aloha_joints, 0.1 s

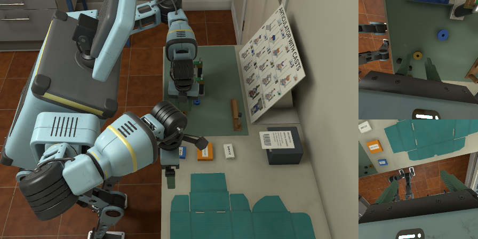R joints 25 127 28 119 132 -87 40, 375 -328 278, 0 0 -100, 0 -100 0, 110. L joints 127 29 -98 117 -89 83 -10, 423 87 48, 1 1 -100, 99 -13 0, 37. Torso joints 343. Base. Camera 397 -911 1206, 0 63 -78, 100 -2 -1
[2.209, 0.508, -1.719, 2.046, -1.557, 1.453, -0.173, 0.34, 0.442, 2.223, 0.494, 2.083, 2.296, -1.518, 0.695, 1.00, 0.343, 0.000, 0.000, 0.000]

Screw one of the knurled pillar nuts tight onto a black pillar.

[2.203, 0.505, -1.722, 2.048, -1.567, 1.447, -0.162, 0.34, 0.441, 2.223, 0.493, 2.083, 2.296, -1.518, 0.695, 1.00, 0.343, 0.000, 0.000, 0.000]
